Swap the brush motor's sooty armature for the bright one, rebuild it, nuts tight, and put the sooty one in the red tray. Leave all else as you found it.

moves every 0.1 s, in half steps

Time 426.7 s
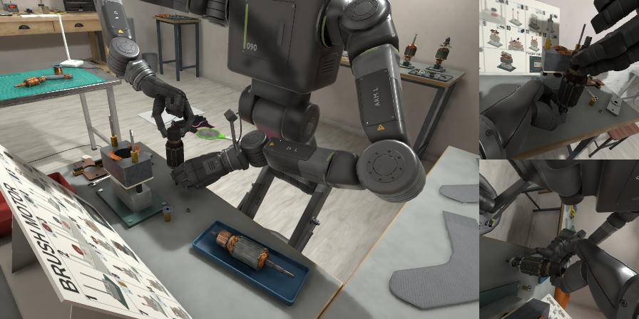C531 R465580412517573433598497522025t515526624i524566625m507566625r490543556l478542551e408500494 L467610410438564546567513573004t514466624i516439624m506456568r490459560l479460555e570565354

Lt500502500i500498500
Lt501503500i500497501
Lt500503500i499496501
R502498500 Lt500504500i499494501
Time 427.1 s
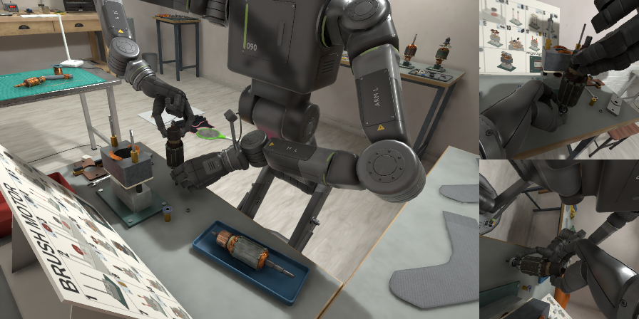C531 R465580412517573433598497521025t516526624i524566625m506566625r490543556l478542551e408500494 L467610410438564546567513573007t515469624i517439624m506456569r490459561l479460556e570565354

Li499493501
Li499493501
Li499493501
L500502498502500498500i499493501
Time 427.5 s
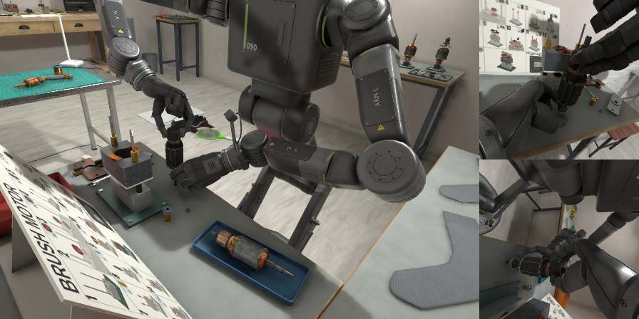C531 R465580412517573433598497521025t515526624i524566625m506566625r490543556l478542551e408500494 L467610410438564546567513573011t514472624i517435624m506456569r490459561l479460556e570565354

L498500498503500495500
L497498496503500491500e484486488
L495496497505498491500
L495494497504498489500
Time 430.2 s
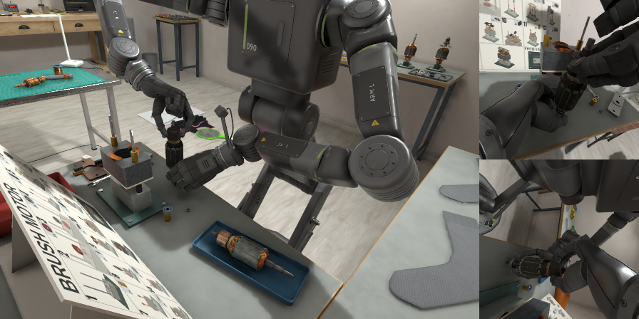C531 R465580412517573433598497522025t515527624i524566625m506566625r490543556l478542551e408500494 L465610410444567548567503574012t515472624i515433626m507457574r491459565l479460559e565563352

Lt500494498i501508498m500500498r500500499l500500499
Lt500492498i501509497m500500497r499500498l500500498
Lt500492498i500507498m500500497r499500497
Lt500492498i500507498m500500497r500500497l500500498
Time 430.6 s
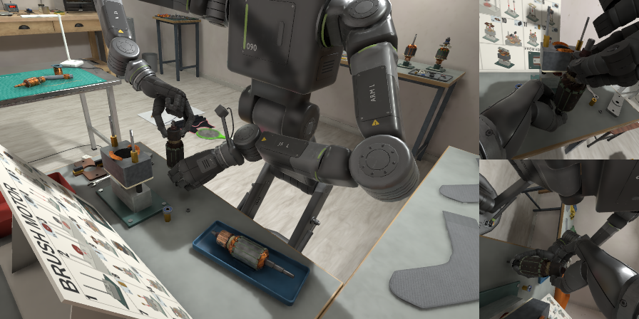C531 R465580412517573433598497521025t515527624i524566625m506566625r490543556l478542551e408500494 L465610410444567548567504574004t516467624i516440625m507456572r490459564l479460558e565563352

Lt500492498i501508498m500500497r500500497l500500498
Lt500491498i501509498m500500497l500500498
Lt499493498i501509497m500500497r500499498l500499498
L500504500t500491497i502510496m500500497r500499498l500499498
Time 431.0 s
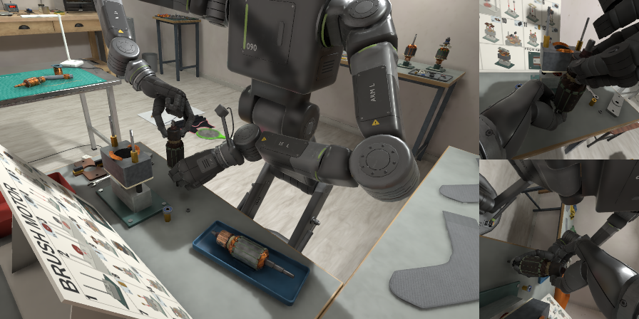C531 R465580412517573433598497522025t516526624i524566625m506566625r490543556l478542551e408500494 L465609410444567548567503574000t517464623i516442625m507456569r490460561l478460555e565563352

Rt503527491i499489497 L502510500498500500500t499491497i502511496m500500497r500499497l501499498
L502516500496500503500t499494499i501507498m500500497l500499498
L504518499495500505500t498496499i500506498r500499497l500499498
L504520501493500505500i500504499m500499498
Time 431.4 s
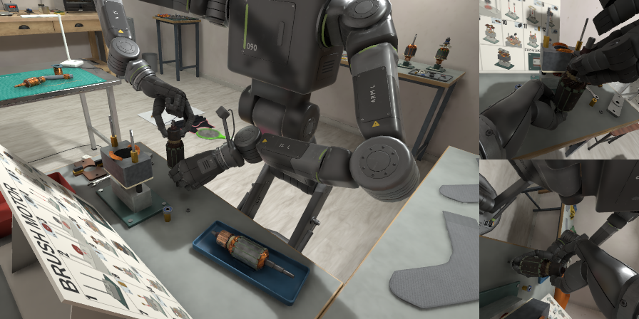C531 R465580412517573433598497522025t516526624i525566625m506566624r490543556l478542551e408500494 L465610410442566547568507573000t519463623i516443624m507456565r490458558l478458553e566564353

L506522501493500505500t496499500i500502500m500499499e504512510
L504526499492500503500t495500500i500501500m500500501r500500501l501501501
L506528499492498503500t496502501i499500500m500501503r500500502l501501502
L504528497494498501500i499499500m500501504r500501503l501501503
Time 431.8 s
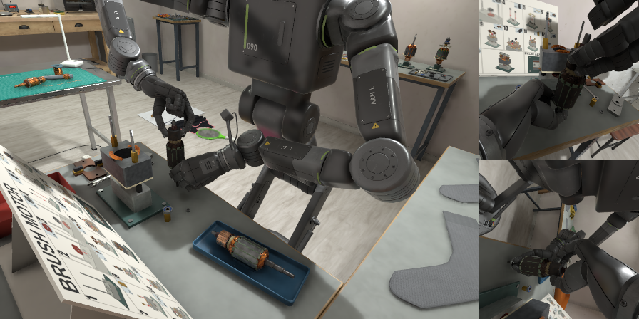C531 R465580412517573433598497521025t515526624i525566625m507566624r490543556l478542551e408500494 L465611410439566544567514573000t521462623i517443624m507456565r490458558l479459553e567565354

Lt494503501m500500504r500501503l500501503
L504526497t494504501i499498501r500501503
Lm499500503r500501503l500501502
hold
Lm500500502r500500502l501500501
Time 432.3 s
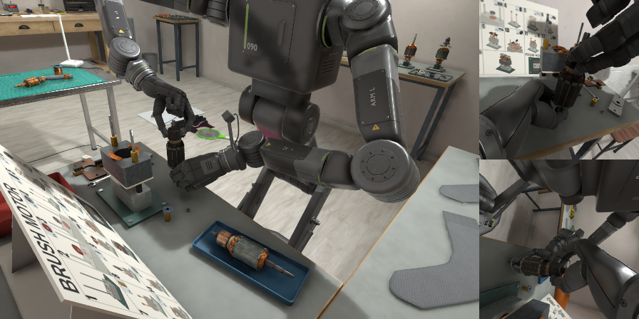C531 R465580412517573433598497522025t516526624i525566625m507566624r490543556l478542551e408500494 L466611410438565543567516573000t522462623i517443624m506456571r490460563l479460557e567566355

Ll500500501
L504526497497500496500t495503501m500500501
L504530497496500499500t499501500i500499500m499500500
L504532499496498499500t500501500r500500499l500500499
L504534499496498499500t499502500i500498500m500500499
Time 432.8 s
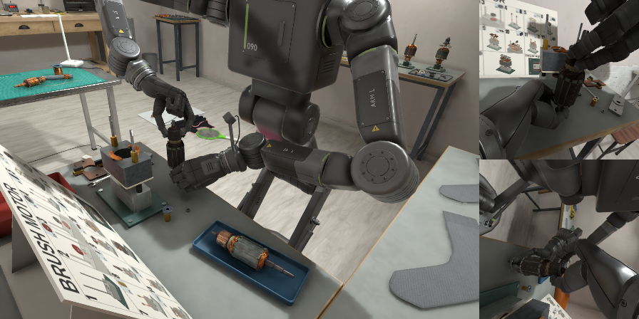C531 R465580412517573433598497522025t516526624i525566625m507566624r490543556l478542551e408500494 L466611410436565542566519572000t525461622i518444624m506456571r490459563l478461557e568567355

L504534499494498499500
L504534497496500499500
Lt495503501
Lt494505502i499498501
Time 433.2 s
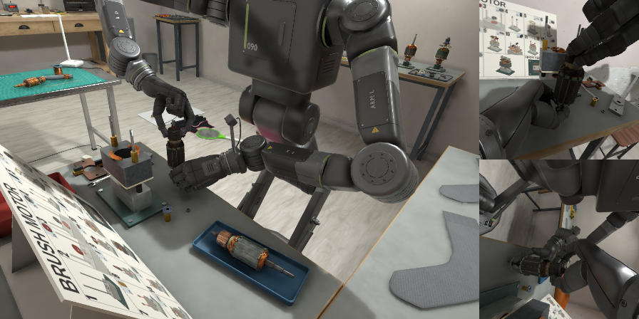C531 R465580412517573433598497521025t516526624i525566625m507566624r490543556l478542551e408500494 L465612410435564541566522572000t527460621i518443623m506456570r490459562l478461556e568568356

R498498498 L500500498500500500500t492506502i498496501
Lt491507503i498496502
Lt491508502i497495502
hold
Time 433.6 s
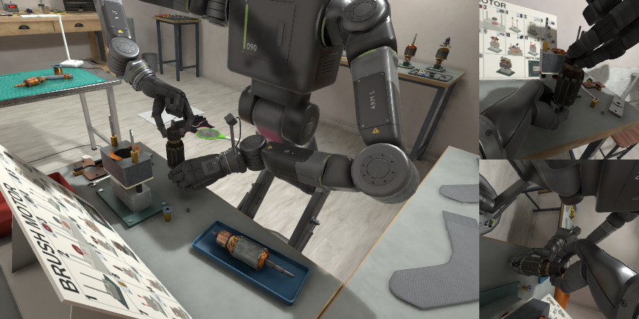C531 R464580412517573434598497522025t516527624i525566625m506566624r490543556l478542551e408500494 L465611409434564541566522572000t524462622i516439625m506456570r490459562l478461556e569568356

Lt492507502i499500500
Lt492507502i501502499
Lt492508502
Lt492508502
hold
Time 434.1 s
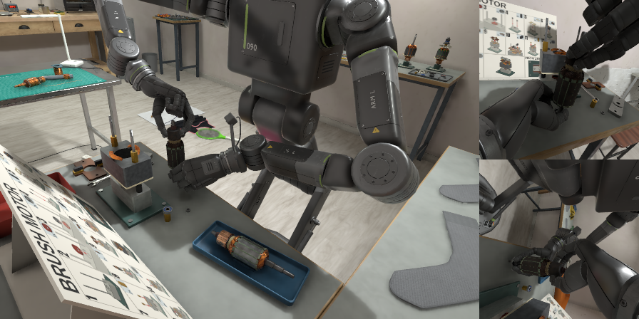C531 R465580412517573433598497522025t516527624i525567625m506566624r490543556l478542551e408500494 L465611409434564541566522572000t523463622i517440624m506456570r490459562l478461556e569568356

hold
Rt501527491i498488497 Lt490515502i499494500m500500501r500500501l500500501
Lt487521502i499490501m500500502r500500502l500500502
Lt484524502m500500502
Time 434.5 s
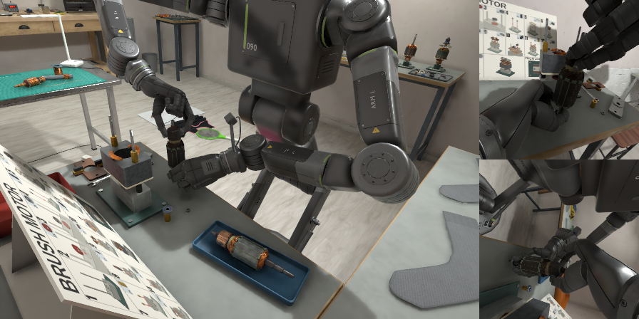C531 R465580412517573433598497522025t516527624i525567625m506566624r490543556l478542551e408500494 L465611409434563541566522572004t522466622i516438624m506456571r490460563l478461557e569568356

L502510502500500498500t483524501i499494501m500500502r500500502
Lt489512500m500500502l501500501
Lt504495500
Lt508490501r500500501
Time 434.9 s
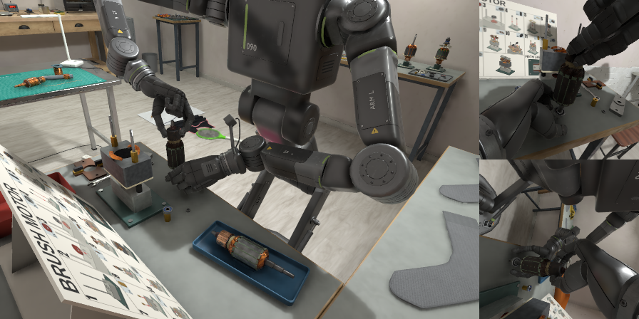C531 R464580412517573433598496521025t516527624i525567625m506566624r490543556l478542551e408500494 L465612409435564541566522572030t507487624i515430626m506456574r490460565l479461559e569568356

Lt508490500
hold
hold
L500496502502500498500
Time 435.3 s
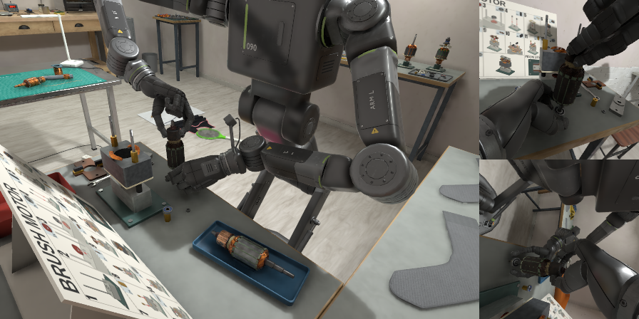C531 R464580412517573433598497521025t516527624i525567625m506566624r490543556l478542551e408500494 L465612409435564541566522572020t515478624i515430626m506456574r491460566l479461559e569568357

L500494502503500495500
L500492502505500493500
L502492500507500491500
Rt501527491m499487495 L502492500509500491500
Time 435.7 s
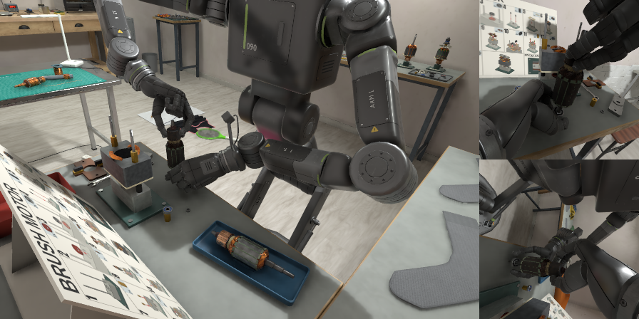C531 R464580412517573433598497521025t516527624i525566625m506566624r490543556l478542551e408500494 L465611410438566543567517572020t515478624i515430626m506456574r491460566l479461559e568567355

L500492500509500491500
L500492502509500491500
L500492502507500491500e486484488
L502492500507500493500e488484488
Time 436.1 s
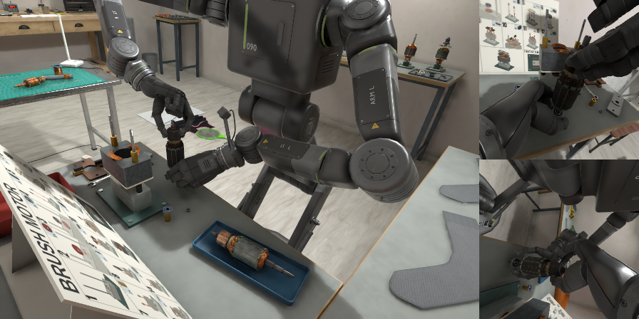C531 R464580412517573433598497522024t515527624i525567625m506566625r490543556l478542551e408500494 L465610410442567546568508573020t515478624i515430626m506456574r491460566l479461559e566564353

L506492497507500493500e496484488
L513494492
L518496489501500496500
L521498491
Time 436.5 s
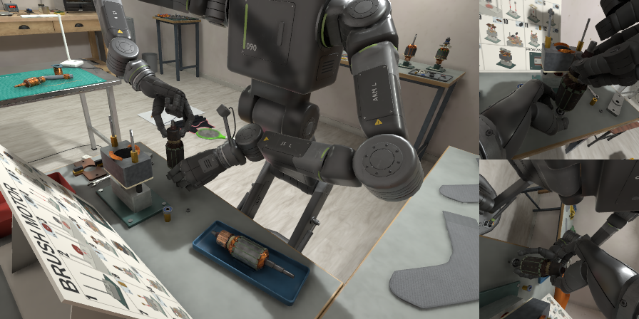C531 R464580412517573433598497522024t515527624i525567625m506566625r490543556l478542551e408500494 L467609409444567548568503574020t515478624i515430626m506456574r491460566l479461559e567562352

L513498494500500500500
hold
hold
hold
hold
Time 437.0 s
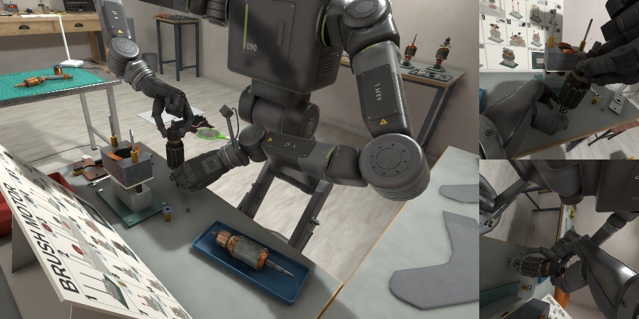C531 R464580412517573433598497521024t515527624i525567625m506566625r490543556l478542551e408500494 L469609408444568548568503574020t515478624i515430626m506456574r491460566l479461559e568561351

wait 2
R502498500
R504500497502500502500
R503500493504500501500
R503500491506500501500
R503502491506500501500
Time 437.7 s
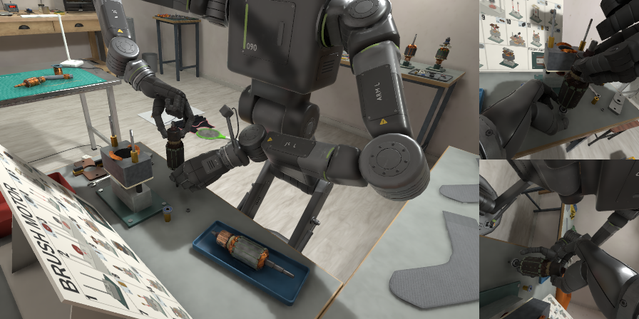C531 R465580411517574435598497521024t514527624i524567625m506566625r490543556l478542551e408499492 L469609408444568548568503574020t515478624i515430626m506456574r491460566l479461559e568561351

R503502491506500501500
hold
hold
hold
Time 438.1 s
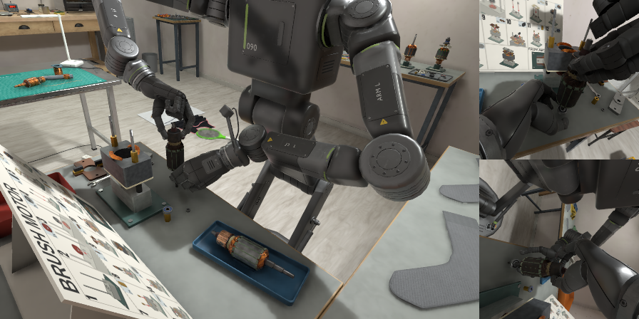C531 R465580410517576437598496521024t514527624i524566625m506566625r490543556l478542551e409498489 L469609408444568548568503574020t515478624i515430626m506456574r491460566l479461559e568561351

hold
hold
Rt504526491i498487496
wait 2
L496500499
L489500498
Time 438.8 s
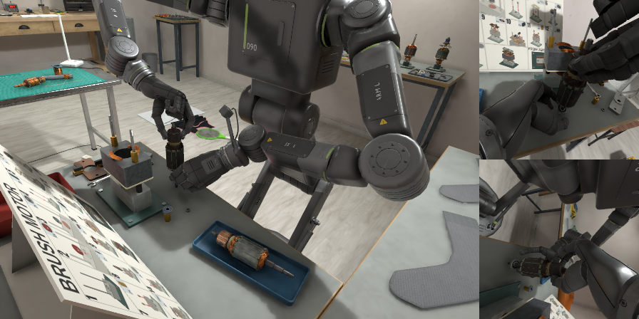C531 R465580410517576437598496521024t514527624i524566625m506566625r490543556l478542551e409498489 L468609408444568548568503574020t515478624i515430626m506456574r491460566l479461559e568561351

L485500496
L485500496
hold
Rt505527491
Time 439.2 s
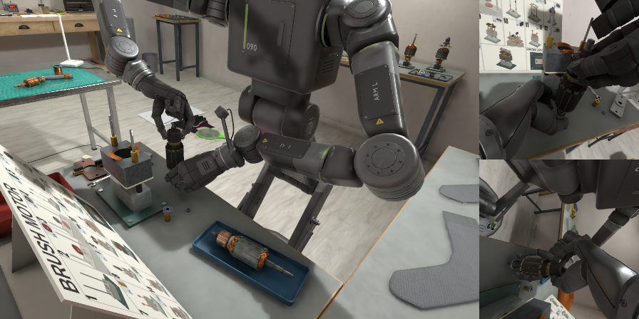C531 R465580410517576437598496521024t514527624i524566625m506566625r490543556l478542551e409498489 L466610407444568548568503573020t515478624i515430626m506456574r491460566l479461559e566561351

L500498500
hold
hold
Lt500496500i500506500
Lt500490500
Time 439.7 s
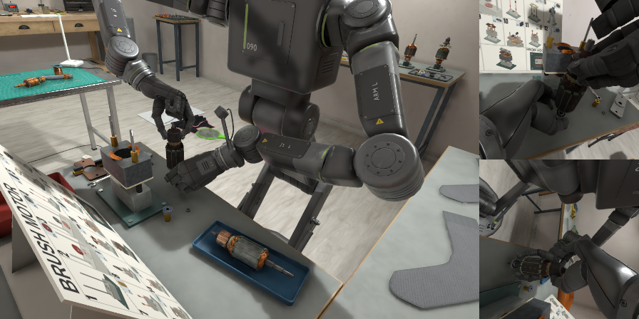C531 R465580410517576437598496521024t514527624i524566625m506566625r490543556l478542551e409498489 L466609407444568548568503574019t515477624i515430626m506456574r491460566l479461559e566561351

Li500506500
Lt500496500i500505500
Lt500501500i500502500
Lt501492498i501511497m500500499r500500499
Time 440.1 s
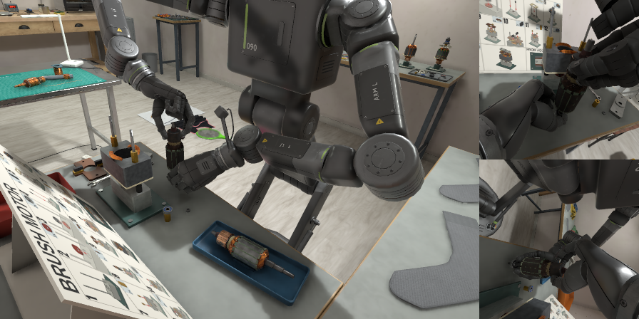C531 R465580410517576437598496521024t514527624i524566625m506566625r490543556l478542551e409498489 L466609407444568548568503574008t515470624i516437626m506456574r491460566l479461559e566561351

Lt500499500i500502500m500500501r499500500
Lt501495499i501506498m500500499
Rt506527491i497487496 Lt501490497i502511496m500500497r500500497l500500498
Lt500501501i500497501m500500501r500500501l500500501
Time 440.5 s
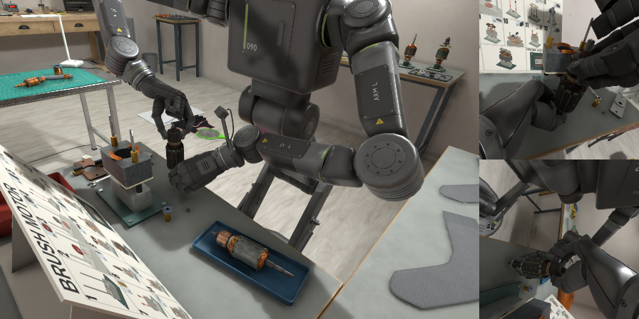C531 R465580410517576437598496521024t514527624i524566625m506566625r490543556l478542551e409498489 L466610407444568548568503574002t515466624i516442625m506456573r490460565l479461559e566561351

Li499496501m500500501r500500501
Li499495501m500500502
L500504502i499498500
L500510502496500503500
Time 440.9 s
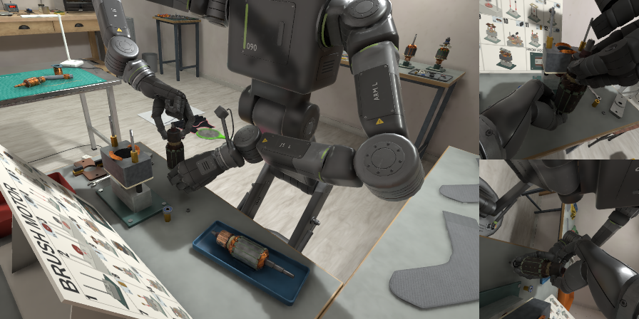C531 R465580410516576437598497521024t515527624i523566625m506566625r490543556l478542551e409498489 L466610407444568548568503574005t516467625i515439625m506456574r490460566l479461560e566562352

L502512502495500505500t499501500
L504512499493500505500
L504514499493500505500t496502500e505510507
L504518499493500505500t494502500i500501500e504512510
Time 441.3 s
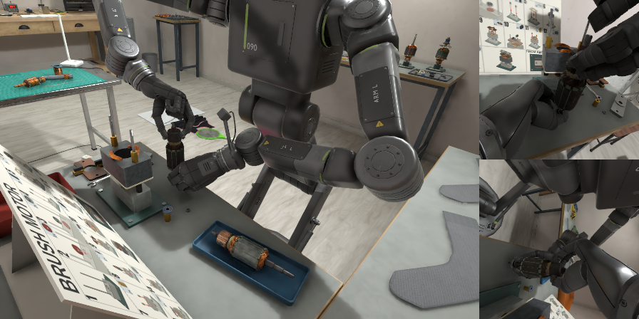C531 R465580410516576437598497522024t515527624i523566625m506566625r490543556l478542551e409498489 L466610407442567546568509573005t519467624i515438625m506456574r490460566l479461560e567563353

L504520499493498505500e506514511
L504522499493498505500t492503500e506516511
Lt490503500e504514510
Lt488503500i500503499
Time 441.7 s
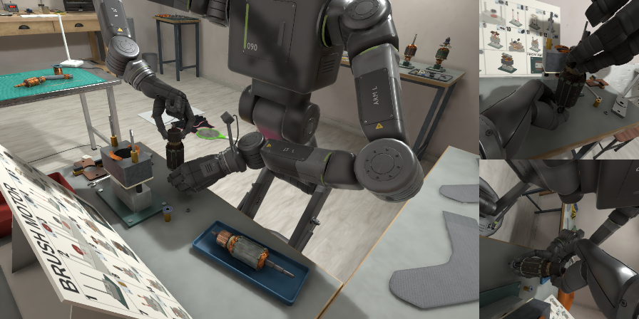C531 R465580410516576437598497522024t514527624i523566625m506566625r490543556l478542551e409498489 L466611407438566543567515573005t522465624i515436626m506456574r490460566l479461560e568565354

Lt486504501i500505499
Lt485505501
Lt484505501i501506499
Lt482505500i501507498
Lt481505499
L502514500501500494500t481506499i501507498
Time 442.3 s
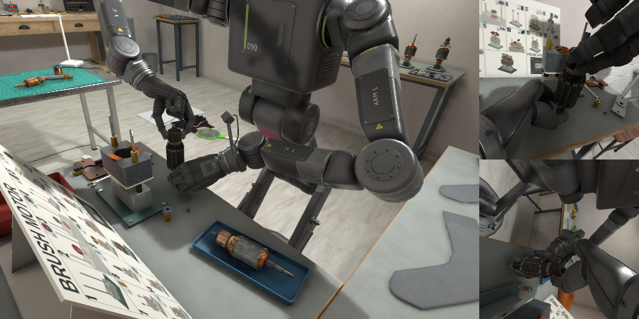C531 R465580410516576437598497522024t514527624i523566625m506566625r490543556l478542551e409498489 L466611407438566543567514573005t520466624i515437626m506456574r490460566l479461560e568565354

L502508500505500491500t480506499i501507498
L500500498508500489500t480506499i501507498
L500494498510500486500i501506499
Rt504526491 L501494496508500489500i500501500
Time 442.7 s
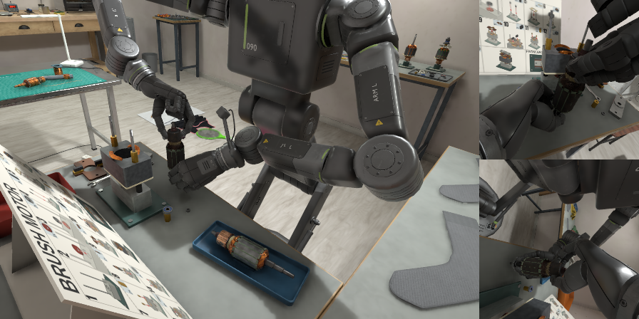C531 R465580410516576437598497521024t515527624i523567625m506566625r490543556l478542551e409498489 L465609408443567548568505573004t508468624i516444624m506456574r490460566l479461560e567562352

Lt488505500i499497501
Lt494503500i499496501
Lt501499501i499496501
L500498500t510496501
